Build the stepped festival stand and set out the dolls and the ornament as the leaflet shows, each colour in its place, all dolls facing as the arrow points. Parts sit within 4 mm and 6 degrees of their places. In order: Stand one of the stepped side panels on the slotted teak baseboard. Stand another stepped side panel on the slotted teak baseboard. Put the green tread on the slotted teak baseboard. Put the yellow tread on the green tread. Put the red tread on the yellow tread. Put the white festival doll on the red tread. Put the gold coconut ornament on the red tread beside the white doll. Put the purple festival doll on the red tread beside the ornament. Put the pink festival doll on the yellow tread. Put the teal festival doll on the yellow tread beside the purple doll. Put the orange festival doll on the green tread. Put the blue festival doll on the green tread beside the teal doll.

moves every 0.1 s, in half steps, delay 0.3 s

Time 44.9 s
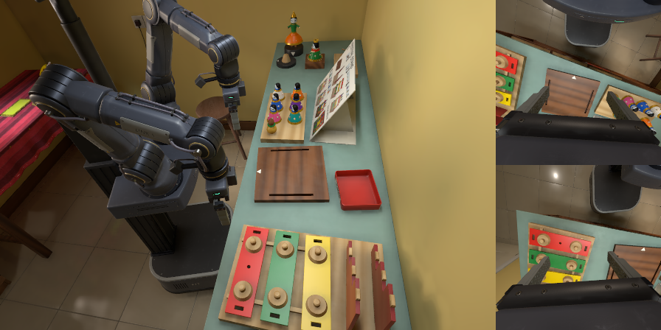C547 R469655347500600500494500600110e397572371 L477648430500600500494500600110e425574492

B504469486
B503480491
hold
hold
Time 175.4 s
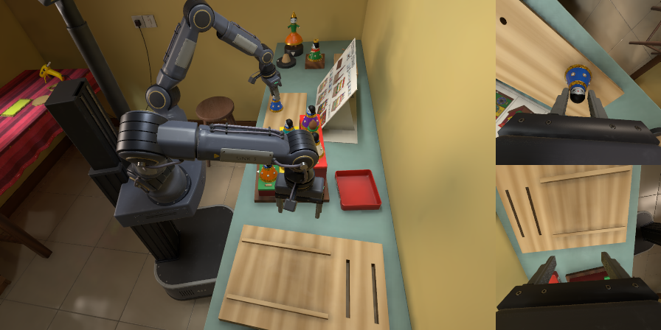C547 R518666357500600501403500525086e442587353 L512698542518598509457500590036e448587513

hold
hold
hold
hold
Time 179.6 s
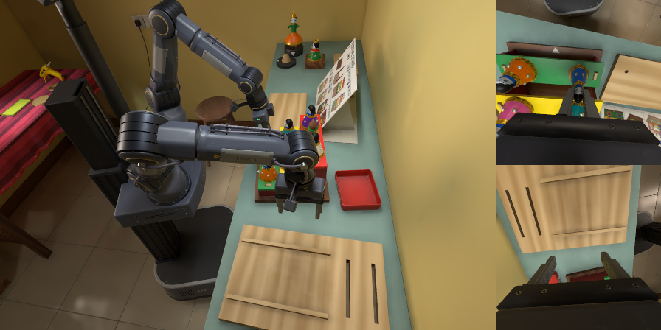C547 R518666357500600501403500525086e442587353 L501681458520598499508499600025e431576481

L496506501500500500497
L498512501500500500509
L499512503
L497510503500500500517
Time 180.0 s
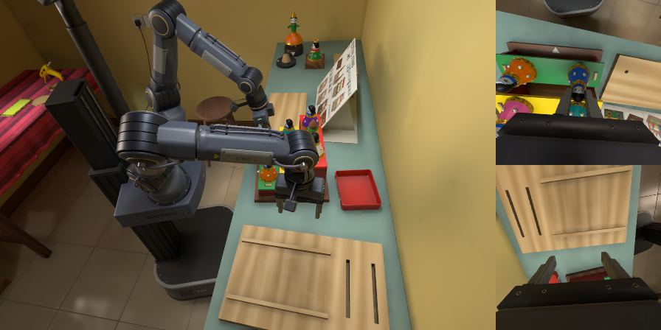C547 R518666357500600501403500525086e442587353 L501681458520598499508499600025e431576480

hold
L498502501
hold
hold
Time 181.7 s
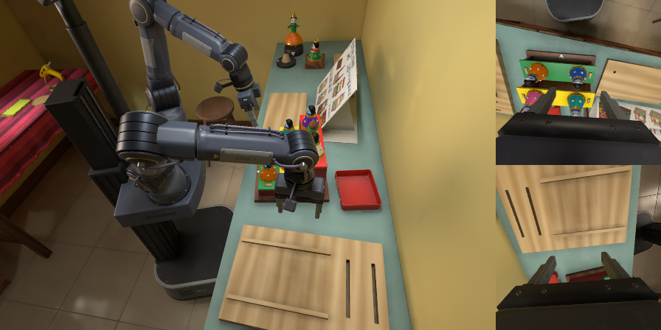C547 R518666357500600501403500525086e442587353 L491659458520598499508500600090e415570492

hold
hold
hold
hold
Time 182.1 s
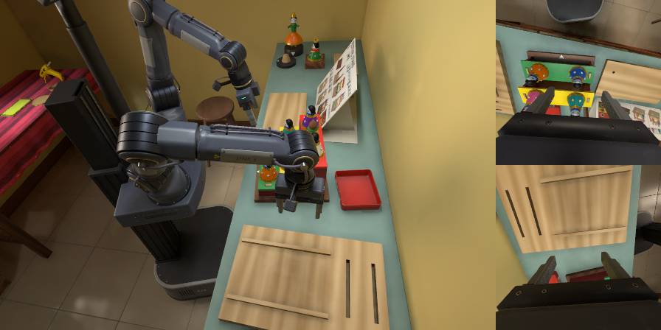C547 R518666357500600501403500525086e442587353 L490659458520598499508499600090e415570492

hold
hold
hold
hold
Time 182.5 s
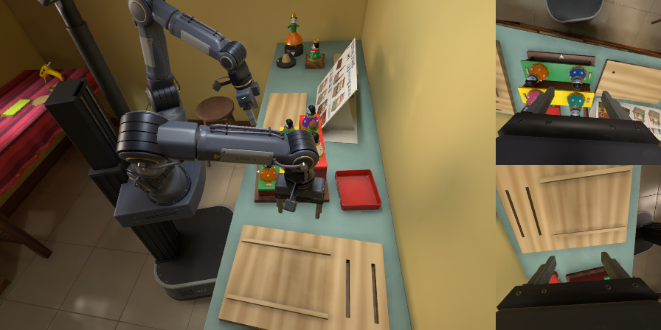C547 R518666357500600501403500525086e442587353 L490659458520598499508499600090e415570492

hold
hold
hold
hold
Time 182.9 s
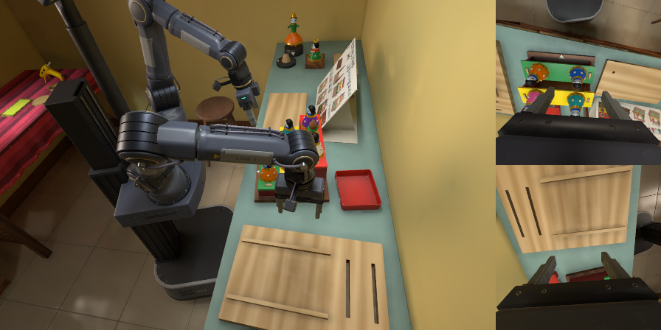C547 R518666357500600501403500525086e442587353 L490659458520598499508499600090e415570492

done
